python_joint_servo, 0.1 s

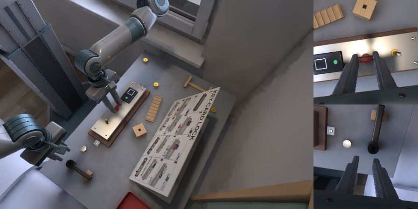R joints 41 57 -90 124 -136 73 -107, 349 -288 109, -1 0 -100, 2 -100 0, 30. L joints 43 15 -99 110 26 -91 100, 390 -18 94, 26 0 -97, 0 -100 0, 31. Torso joints 888. Base. Camera 704 -259 852, -20 41 -89, 85 52 5
right.servo_j([0.715, 1.001, -1.570, 2.163, -2.380, 1.267, -1.866])
right.gripper.move(0.030)
left.servo_j([0.759, 0.260, -1.723, 1.928, 0.450, -1.586, 1.745])
left.gripper.move(0.031)
torso.move(0.888)
base.move(0.000, 0.000, 0.000)

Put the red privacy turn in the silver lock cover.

left.servo_j([0.754, 0.259, -1.722, 1.916, 0.447, -1.581, 1.748])
left.gripper.move(0.023)
